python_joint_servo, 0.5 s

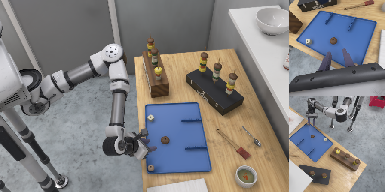R joints 4 105 105 126 118 102 -135, 568 -333 87, 70 7 -71, 10 -100 0, 36. Torso joints 485. Base. Camera 277 -837 1044, 33 58 -74, 84 -54 -5
arm.servo_j([0.065, 1.829, 1.824, 2.197, 2.060, 1.775, -2.355])
arm.gripper.move(0.036)
torso.move(0.485)
base.move(0.000, 0.000, 0.000)

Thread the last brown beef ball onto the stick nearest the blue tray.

arm.servo_j([0.313, 1.827, 1.904, 2.025, 1.954, 1.795, -2.497])
torso.move(0.487)
